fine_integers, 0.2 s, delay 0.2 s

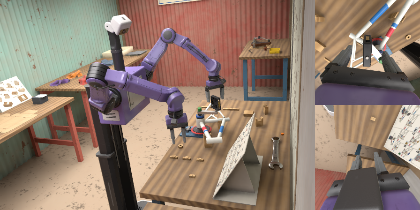R 472 -280 281, 0 0 -100, 90 43 0, 39. L 505 331 254, 0 0 -100, -76 -65 0, 87. Base. Camera 932 -1422 933, -40 84 -35, 92 38 -13
47164,-28037,28149,16711,26563,30,3929,50462,33126,25356,28525,-13051,-2,8724,0,0,0

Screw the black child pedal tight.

47157,-28027,28162,16713,26564,36,3929,50475,33158,25319,29419,-10898,3,4724,-6,0,3
